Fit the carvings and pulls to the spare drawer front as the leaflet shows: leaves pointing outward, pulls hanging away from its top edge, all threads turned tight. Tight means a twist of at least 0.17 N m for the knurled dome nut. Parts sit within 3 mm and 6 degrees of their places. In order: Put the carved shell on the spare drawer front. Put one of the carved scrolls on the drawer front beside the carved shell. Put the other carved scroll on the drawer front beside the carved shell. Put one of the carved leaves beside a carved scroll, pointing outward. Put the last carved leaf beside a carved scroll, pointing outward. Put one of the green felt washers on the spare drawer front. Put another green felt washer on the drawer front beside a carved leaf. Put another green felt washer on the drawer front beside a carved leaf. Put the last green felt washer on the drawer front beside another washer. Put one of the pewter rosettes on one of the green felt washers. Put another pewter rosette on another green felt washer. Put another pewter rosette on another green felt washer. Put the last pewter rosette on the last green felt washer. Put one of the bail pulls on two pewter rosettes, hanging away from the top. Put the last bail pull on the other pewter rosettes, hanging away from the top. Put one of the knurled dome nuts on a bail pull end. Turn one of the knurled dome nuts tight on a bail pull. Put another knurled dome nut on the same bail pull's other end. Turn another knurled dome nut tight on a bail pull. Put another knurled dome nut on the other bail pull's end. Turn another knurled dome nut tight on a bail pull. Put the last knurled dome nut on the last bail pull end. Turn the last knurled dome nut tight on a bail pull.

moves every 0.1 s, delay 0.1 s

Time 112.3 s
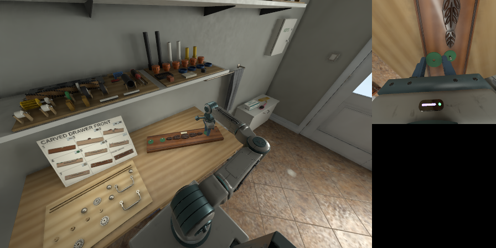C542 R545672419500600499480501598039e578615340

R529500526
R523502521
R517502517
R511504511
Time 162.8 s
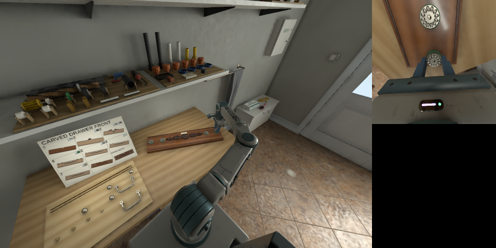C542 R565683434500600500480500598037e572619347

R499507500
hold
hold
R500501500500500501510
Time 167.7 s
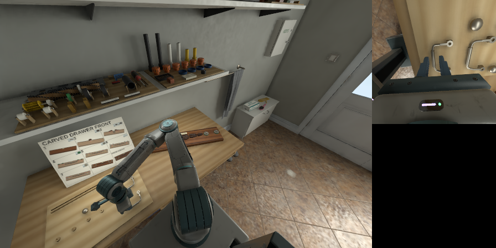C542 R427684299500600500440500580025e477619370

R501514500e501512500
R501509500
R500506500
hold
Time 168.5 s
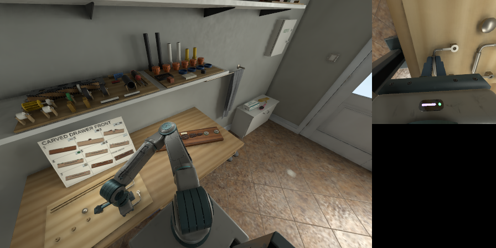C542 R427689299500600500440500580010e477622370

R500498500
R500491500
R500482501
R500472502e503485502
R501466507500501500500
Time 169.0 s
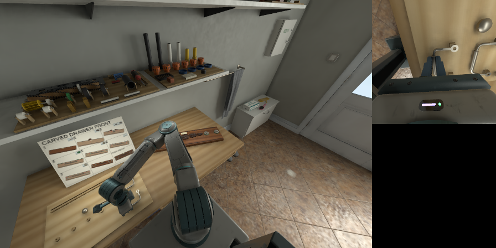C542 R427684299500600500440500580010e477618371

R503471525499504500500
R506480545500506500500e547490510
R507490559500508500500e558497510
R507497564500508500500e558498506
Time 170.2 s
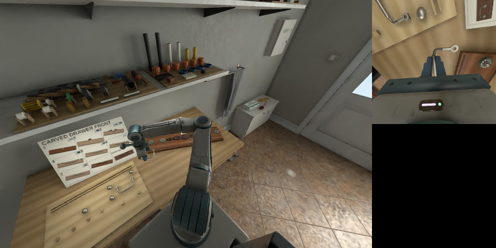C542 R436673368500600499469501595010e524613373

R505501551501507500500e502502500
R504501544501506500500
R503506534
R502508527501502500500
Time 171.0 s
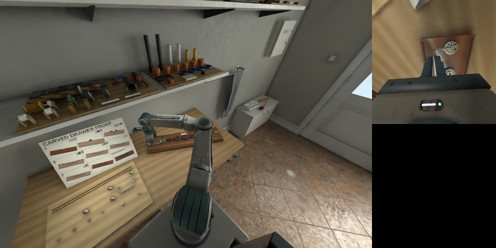C542 R439678395500600500479500598010e523616373

R500499500
hold
hold
hold
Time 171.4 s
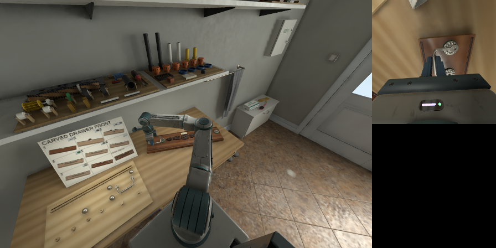C542 R439678396500600500479500598010e524616373

R504501501
R507504502
R508506502
R506507501
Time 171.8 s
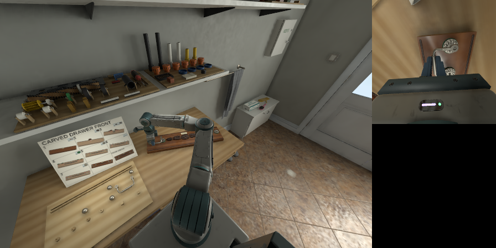C542 R441679396500600500479500598010e525616373

R503507500
R501506500
R500506500
R500506500
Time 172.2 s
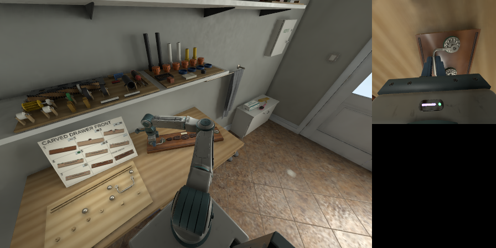C542 R442682396500600500479500598010e526617372

R500507500
R500507500
R500507500
R500505500e499507500
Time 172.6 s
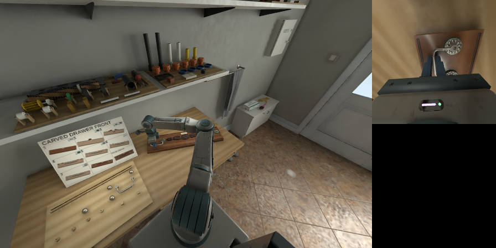C542 R442685396500600500479500598010e526619372

Re499506500
R500501500
hold
hold
R500501500500500500510
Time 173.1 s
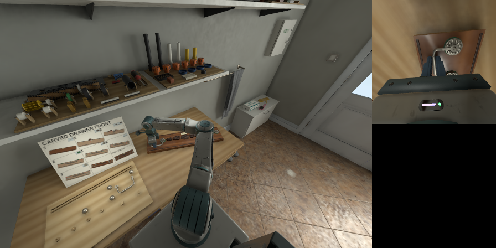C542 R442686396500600500479500598010e526620372

hold
R500501500
hold
R500496500
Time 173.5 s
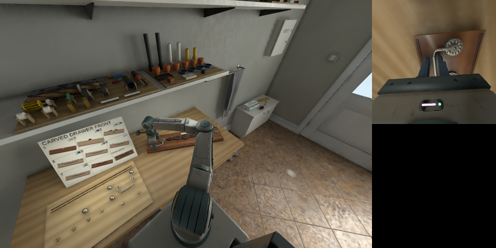C542 R442686396500600500479500598020e526621372

R500488500
R499478497
R497471491e501486501
R491474478499497500504
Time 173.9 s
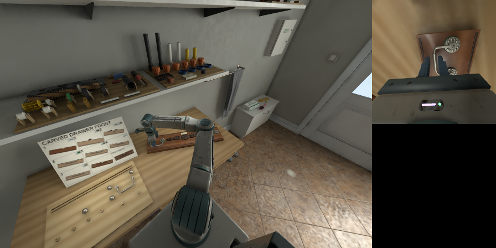C542 R442680395500600500479500598020e526617372

R485483462499494500500
R479492449500492500500e489494502
R477497442500491500500e482500504
R476499440500490500500e476502504
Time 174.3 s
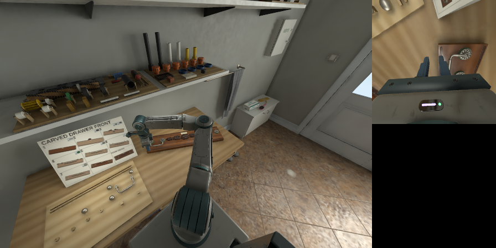C542 R434672375500600500469500595024e521612373

R476500440500489500500e471500504
R477502439499489500500e467500503
R476499439499489500500e461500502
R477499441499490500500e457500500
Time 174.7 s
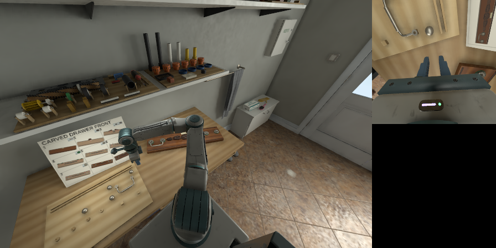C542 R423673349500600500454500589024e507613375

R478500445500491500500e458500499
R481502451500492500500e460500497
R483504457499492500500e462504495
R486509465499494500500e469505495
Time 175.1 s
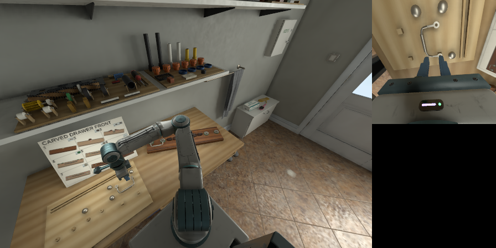C542 R415674328500600500443500582024e489613374

R490513474500497500500
R494515484500498500500
R497513493
R499510498
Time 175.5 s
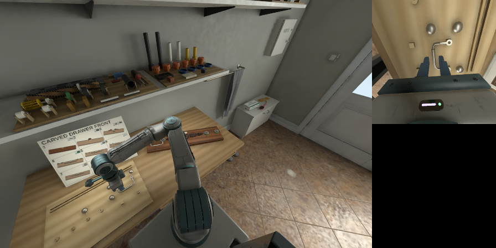C542 R412679320500600500440500580024e481614372

hold
hold
hold
R501510500
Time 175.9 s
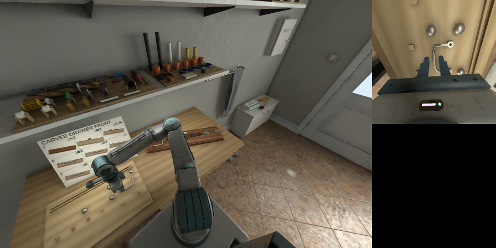C542 R411680320500600500440500580024e481615372

R502520500e503515501
R502520500e502517500
R501514501e502513500
R500509501e501507500
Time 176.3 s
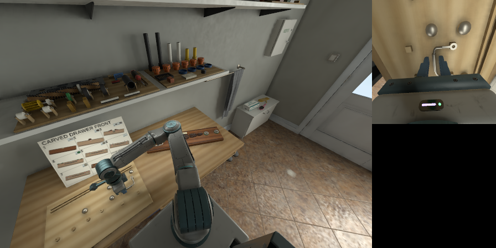C542 R412688320500600500440500580024e482622372

R500507500e500503500
hold
R500500500500500501476
hold
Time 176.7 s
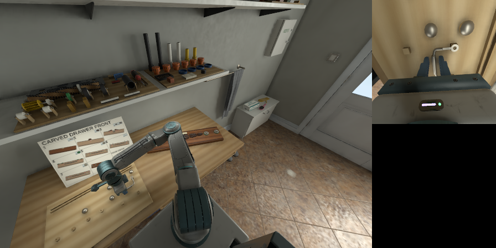C542 R412690320500600500440500580015e482622372

R500500500
hold
R500498499
R500491499
R500481500
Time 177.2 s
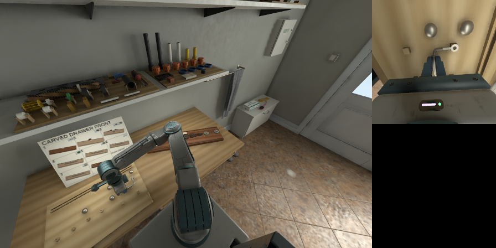C542 R412689320499600500440500580010e482621372

R502471502
R507465505e509483503
R523471516500502499500
R539481528500504499500e552489508
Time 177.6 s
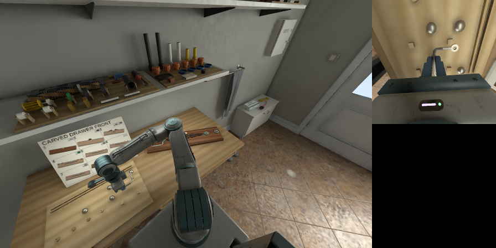C542 R414677321499600500440500580010e488614373

R549491536500505500500e567497506
R553497538500505500500e574499501
R554500539500505500500e575498494
R554501539500505499500e575501489
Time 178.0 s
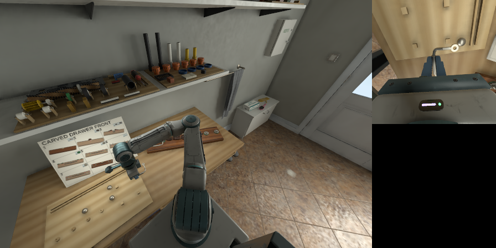C542 R435674336499600500446500584010e519613374

R554500539500505499500e571501482
R553500539500505499500e568500478
R554500538500505500500e564500471
R554499539500505500500e559498469
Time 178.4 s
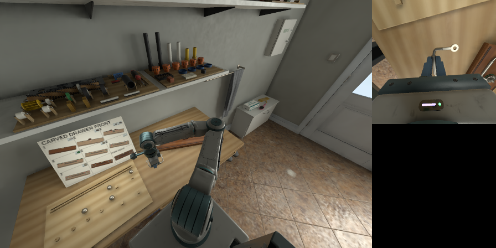C542 R458674353499600499453500588010e549614364

R554501539500505500500e553501466
R553499539501505499500e546498467
R553501538501505499500e539502468
R553499539501506500500e535499468
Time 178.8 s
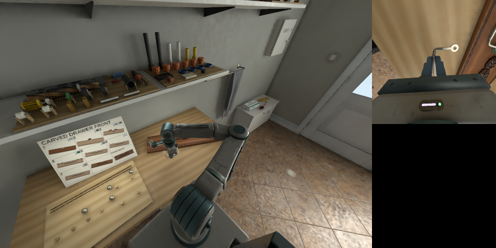C542 R482673370500600500459500591010e569613350

R554500539500506500500e527500472
R554500539500505500500e522499475
R553500539500505500500e519500478
R553500539501505499500e513501483
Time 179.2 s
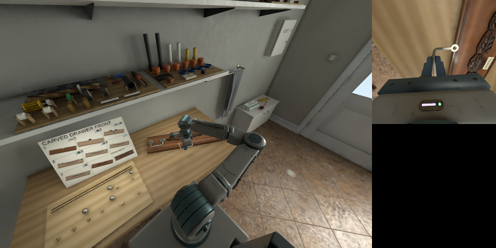C542 R502674384499600499466500594010e578613340

R553499539501505499500e509499488
R552500538500505500500e505501493
R550499537501505500500e503500496
R546501534501505499500e500500500
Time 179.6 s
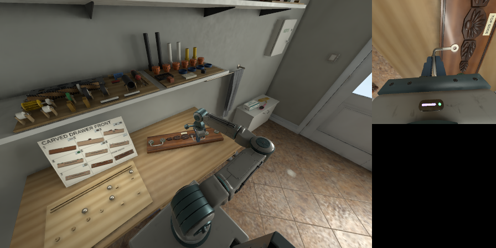C542 R528673403499600499474501597010e583614334

R540501530501504499500e498501503
R533502526500503500500e497503504
R527505521500502500500e496504506
R521508516
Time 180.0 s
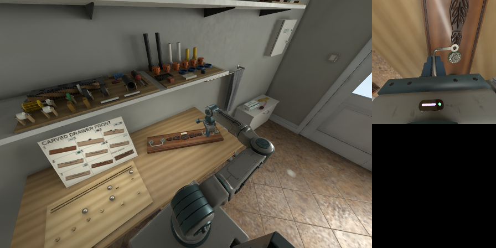C542 R545675415499600499479501598010e582616336

R512509510
R505508505501500499500
R501505502
hold
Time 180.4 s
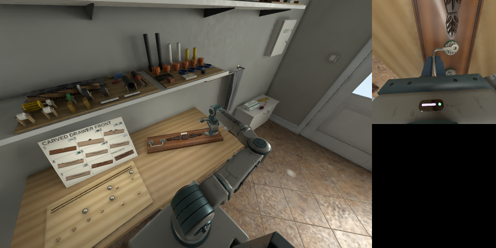C542 R549679418500600500480500598010e581617337

R500500500
hold
R501500500
R504501501
R507503502
R507505502
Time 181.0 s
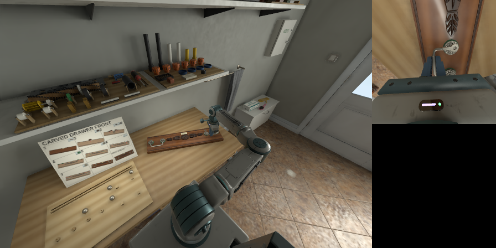C542 R551679419500600500480500598010e581617337

R506506502
R503506501
R501506500
R500506500
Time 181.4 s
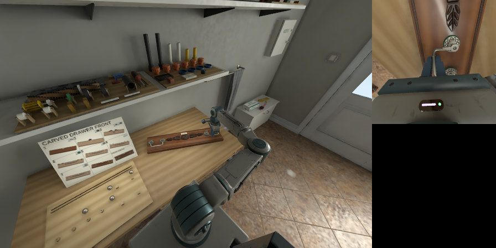C542 R553682419500600500480500598010e581618337

R500506500
R500507500e500509499
R500507500e500507500
R500506500e500503500
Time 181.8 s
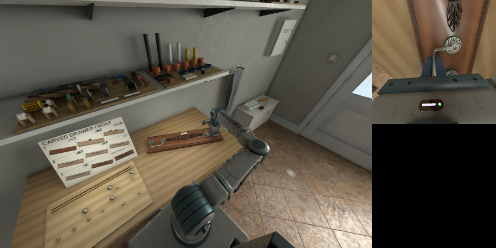C542 R553685419500600500480500598010e581621337

R499505500e500504499
Re500503499
hold
hold
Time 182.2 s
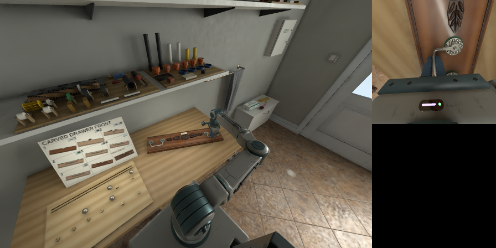C542 R553686419500600500480500598010e581621337

R500501500500500501510
hold
hold
R500501500
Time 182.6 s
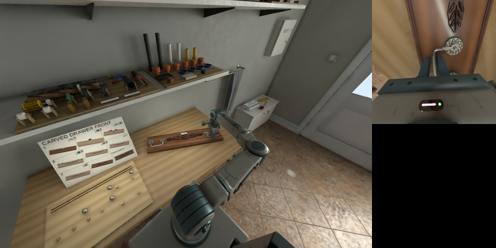C542 R553686419499600500480500598020e581621337

R500499500
R500492500
R499483499
R495474496
R488470491500498499517e502485498
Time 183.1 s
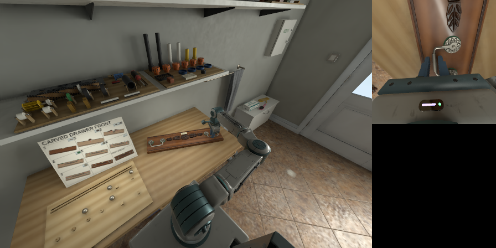C542 R552680419499600500480500598020e581617336

R473477481500495500500
R460488472500492500500e505494493
R453496466500489500500e504497494
R449499464499488500500e500499500
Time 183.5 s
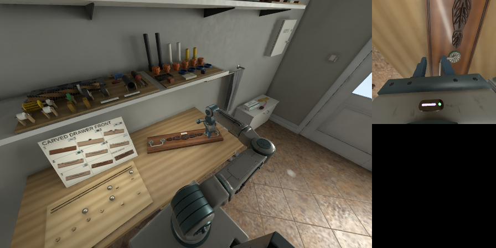C542 R537673408500600501469499595037e583613334

R448500463499488500500e498501503
R447500463499488500500e496498506
R447502462499487501500e493501510
R447500462499487501500e488500515
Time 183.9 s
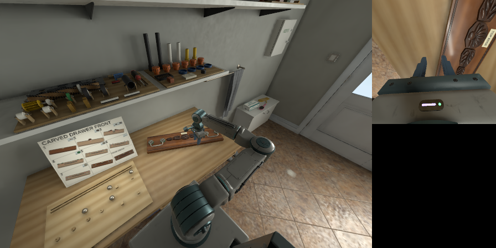C542 R515674392500600500452500588037e581614336

R447500463500488500500e486499518
R447501463500488500500e480501523
R447499463499488500500e477499526
R448499463499488501500e472500528
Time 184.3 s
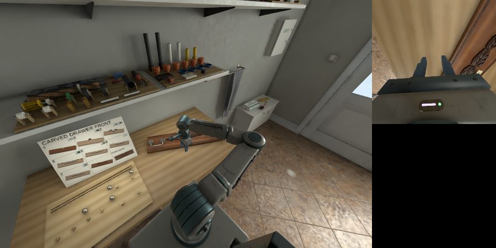C542 R492673377500600500437500578037e573613345

R448500463500488501500e466500530
R447499463500488500500e461500533
R447500463499488500500e453501534
R448500463499488500500e450499532
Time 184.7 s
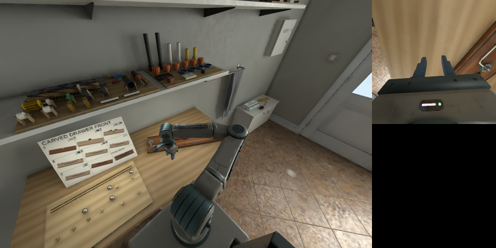C542 R469673361500600500424500565037e557613359

R448500462500487500500e444500531
R448499463500487501500e439501526
R447500463500488501500e435501523
R448501463500488500500e430500518
